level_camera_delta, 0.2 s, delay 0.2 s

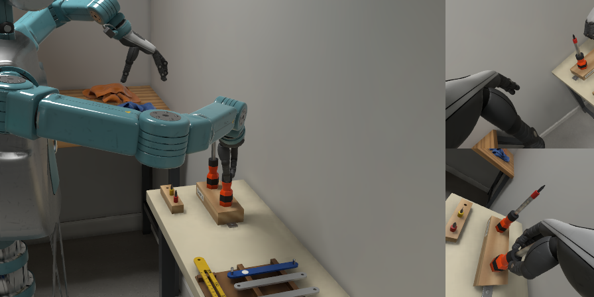R 33 585 1331, 1 100 -1, 17 1 98, 19, tips 14 30 124, 24 64 125, 6 63 125. L -214 413 1616, 0 100 0, -94 0 -33, 96, tips 15 12 123, 21 -106 124, 4 -106 125. Base. Camera 705, 1 36 93, 100 -3 0

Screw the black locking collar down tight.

R500500500501577500485t502511497i499494498m500495498 L500500500 B500500500
